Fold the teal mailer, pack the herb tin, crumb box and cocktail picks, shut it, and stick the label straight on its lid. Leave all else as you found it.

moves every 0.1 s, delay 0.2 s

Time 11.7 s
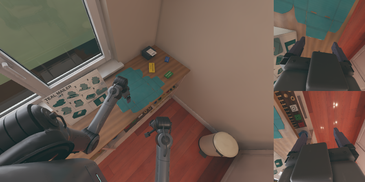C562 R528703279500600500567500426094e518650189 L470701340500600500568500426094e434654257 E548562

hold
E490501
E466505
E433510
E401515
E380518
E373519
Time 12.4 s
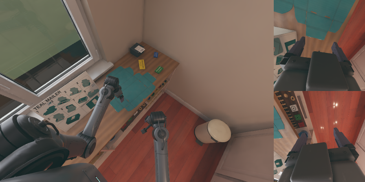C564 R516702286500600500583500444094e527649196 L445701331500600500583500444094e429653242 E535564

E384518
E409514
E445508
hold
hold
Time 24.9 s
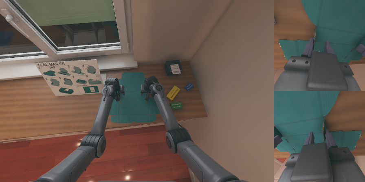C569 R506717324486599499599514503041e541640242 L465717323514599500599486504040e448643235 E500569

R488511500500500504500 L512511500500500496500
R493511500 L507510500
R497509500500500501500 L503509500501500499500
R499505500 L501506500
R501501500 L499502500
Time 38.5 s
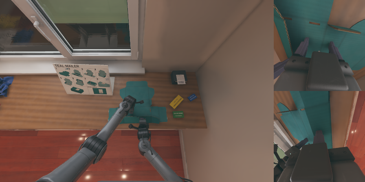C569 R505737277499582557501557418000e552649183 L483744300499600500497500600070e447645230 E500569

R500493478504500500500e508496483 L499505497500501501466
R501494481500500499500e507497488 L498499495
R501493484494500500500 L496489492
R503489482488501501500 L494472490
R507486479484502500540 L491461487
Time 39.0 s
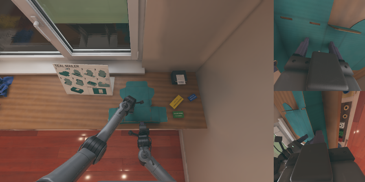C569 R506732267499580561502561420000e555646174 L482743298499600500498500600068e445647226 E500569

R515488482484503501540 L486462480501498500500
R523491488485505502540 L481469475501496500508
R532496495487507502540 L476481469502494500500
R537499501489508502538e508500500 L471491466503492499500
R540501504489509502500e506500501 L466499461504490499500
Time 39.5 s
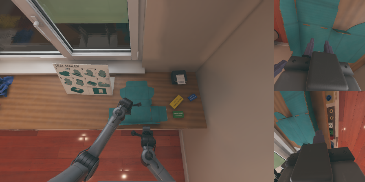C569 R516725259500594535493535406021e557644169 L473725286499600503492497600036e434651205 E500569

R540501506490510502500e499500501 L465502460504489499500
R537501505491509503500e493500501 L465504462504490499500
R535501504491508502500 L467504465504490499500
R528500503493506501500 L476503473503492499500e483489468
R517500503496504501500 L485502483502496500500e488492481
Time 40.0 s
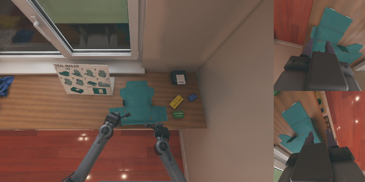C569 R535726261500598518477517404044e557645170 L457725267500600509475491596044e423647178 E500569

R507500502 L492501493
L498500498500499500500
R501500500
hold
hold
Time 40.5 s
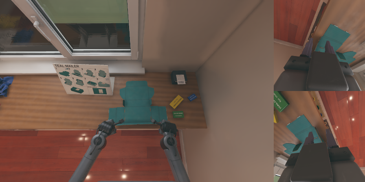C569 R542726262500599512472512405044e555645171 L451726260500599512469489594044e420645173 E500569

hold
R499501500
hold
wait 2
R494500498502498500460 L505500506500502500526
R486501496506495499460 L512500513499503500500
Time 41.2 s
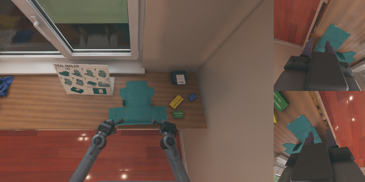C569 R542726262500599513472512405044e555645171 L451726260500599512469489594044e420645173 E500569

R476501494512491497460 L521498524497505501500
R467501491517488496500 L529498533496508501500
R462502489520487496500 L534497538496509501500
R460504489520487497470e507493486 L534497538496509501500
R463510493519489497500e502497495 L533499539496508501500
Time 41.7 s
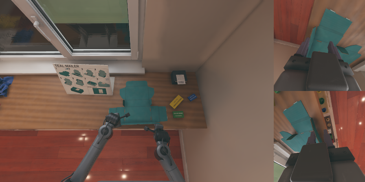C569 R527727258501593536491536407016e559641163 L464725275500600507481493598070e427650191 E500569

R467517499519492498500 L532503538496508501500
R471523503518495499500 L528512535497507501500
R476527505516497500500 L522522530498505500500
R484522505512499500500 L515530524499502500500
R490514504507500501500 L511533519
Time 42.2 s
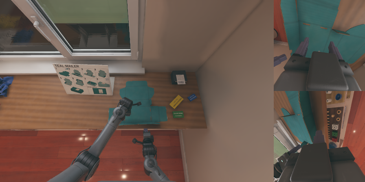C569 R510737257497575566504566425000e555643166 L479730295498600500494500600070e441649217 E500569

R496507502503500501500 L507531512
L503525507
L501516502
L500508500
R500500500 L500506499
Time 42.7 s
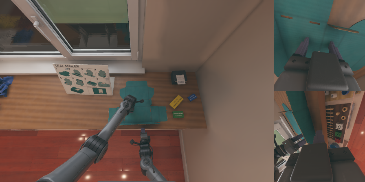C569 R507741258496571571503571429000e552644169 L483744301498600500494500600070e449645231 E500569

hold
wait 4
R502500500
hold
hold
hold
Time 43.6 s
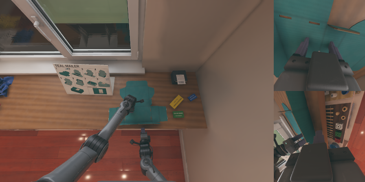C569 R507741258496571570504571429000e552644169 L483744301499600500494500600070e449645231 E500569

R501491506499500500500
R501483512498500499500
R500483516496500499500 L500506499
R500488518495500500500e502504507
R500492521496500500500
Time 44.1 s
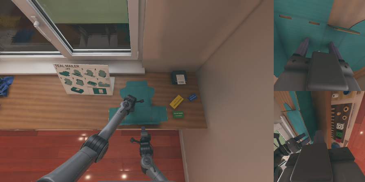C569 R507736262497573568504568427000e553644168 L483744302499600500494500600070e449645231 E500569

R500496521496500500500 L500506498
R499499521496500500500
R500502520496500500500
R500505518496500500500
R500506516497500500500
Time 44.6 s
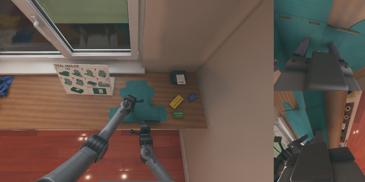C569 R507734273497579561504561421000e551646176 L483744302499600500494500600070e449645231 E500569

R500507514498500500500
R500507513498500500500
R500506511
R500506508
R499507506
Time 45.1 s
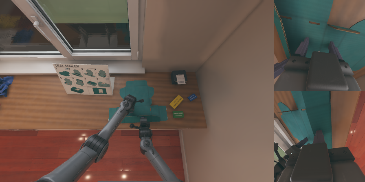C569 R507737279497582557504557418000e548648182 L483744302499600500494500600070e449645231 E500569

R499507506
R500507506500500500500
hold
hold
R500505504
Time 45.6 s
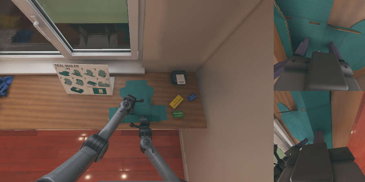C569 R507738280497582557504557418000e548648183 L483744302499600500494500600070e449644231 E500569

R500501503
R500498500
R500493493503500500500
R500489485504500500500e508496484 L499506497
R500489479505500500500e510494480
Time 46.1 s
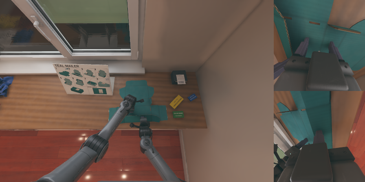C569 R507736278497581559504559419000e548648181 L483744302499600500494500600070e449645231 E500569

R500492477505500500500e508494479 L499505497500501501466
R500494480500500500500 L498499494e493503496
R501493484494500500500 L496490491
R503488482489501500500 L494473490
R509485478485501500540 L492461485
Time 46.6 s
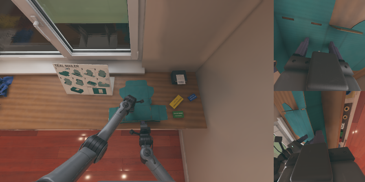C569 R507731269497581559504559419000e552645172 L482742300498600500495500600059e446646228 E500569

R516488481484503502540 L487462478500498499500
R524492489485505503540 L482469474501496499508
R532496497488507503540 L476480469502493500500
R537499503489508503500 L471491464503491500500
R539500506489508503500e502502504 L467499460504490499500
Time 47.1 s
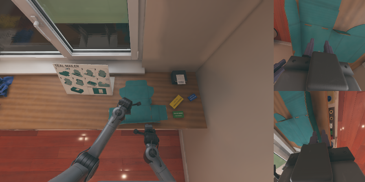C569 R518726261497593536496536407032e554643167 L474725288499600502489497599036e436651207 E500569

R539500507490509503500e498502506 L465503459504490499500
R539501506490509502500e495503508 L466504460504489499500
R535501505490508501500e494505512 L469504463504490499500e475488457
R526500505492506500500e500506513 L477503472503493500500e481490469
R516500504495504499500e507505511 L485502483502495500500e490493480
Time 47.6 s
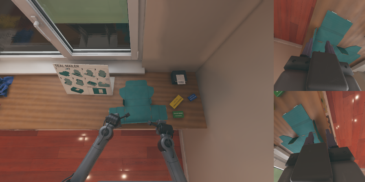C569 R539726265497599517479516403043e552645171 L457725266500599510470490595044e422648180 E500569

R510500502498502498500e507503506 L493501493
R503500500499501499500
L500500500
hold
hold
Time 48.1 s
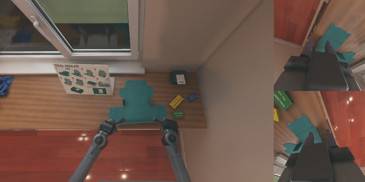C569 R543726266499599512475511404043e553646174 L453726261499599512466489593044e420646174 E500569

hold
R499501500
hold
R499501500
hold
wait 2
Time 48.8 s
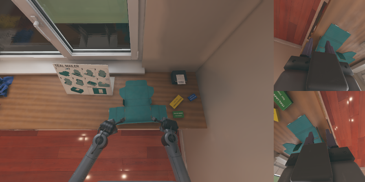C569 R543726266499599512475511404043e553646174 L453726261499599512466489593044e420646174 E500569

L500500500500501500500
L502499503501505501500
L506498507502513501500
L510498512502522502500e498503511
L513497516502529504500e498504516
L515496518503536505500e495504521
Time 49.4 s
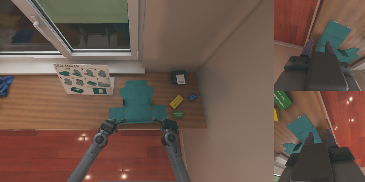C569 R543726266499599512475511404043e553646174 L455725264500599514485486598044e418646178 E500569

L515495519504541506500e492503523
L515495519504544507500e492502525
L514496519503545509500e492502526
L512496518503544510500e492501525
L509497516503542510500e492500523
